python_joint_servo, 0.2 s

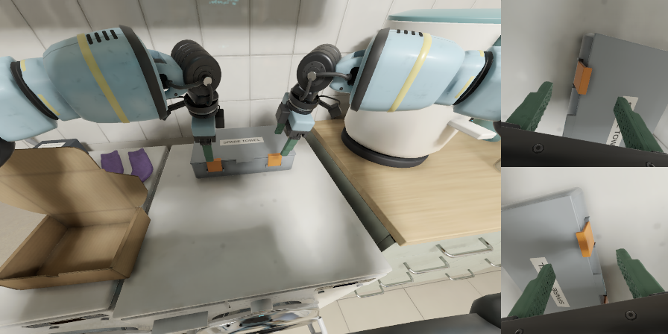R joints 141 33 -105 88 -77 71 -39, 611 -151 147, 24 17 -96, -97 -1 -24, 74. L joints 136 14 -98 77 -87 87 -27, 607 60 150, 23 6 -97, 97 1 23, 75. Torso joints 371. Base. Head -7 43. Camera 210 -10 428, 73 -9 -68, -12 -99 0
right.servo_j([2.459, 0.577, -1.840, 1.529, -1.347, 1.242, -0.679])
right.gripper.move(0.074)
left.servo_j([2.381, 0.247, -1.709, 1.345, -1.514, 1.517, -0.465])
left.gripper.move(0.075)
torso.move(0.371)
base.move(0.000, 0.000, 0.000)
head.move(-0.117, 0.750)

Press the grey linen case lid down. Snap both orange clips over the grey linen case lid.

right.servo_j([2.559, 0.661, -1.880, 1.752, -1.455, 1.159, -0.529])
right.gripper.move(0.085)
left.servo_j([2.466, 0.312, -1.734, 1.571, -1.580, 1.470, -0.298])
left.gripper.move(0.086)
torso.move(0.369)
head.move(-0.119, 0.749)
